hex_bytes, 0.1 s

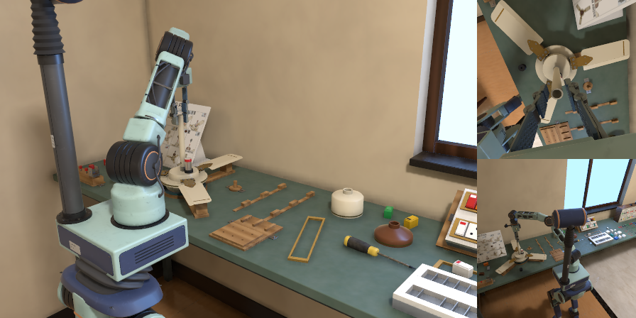R -229 400 1710, 0 100 0, 68 0 73, 36. Base. Camera 689, -1 31 95, 100 3 0

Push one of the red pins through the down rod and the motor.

8008007CC800800800BD0800800800
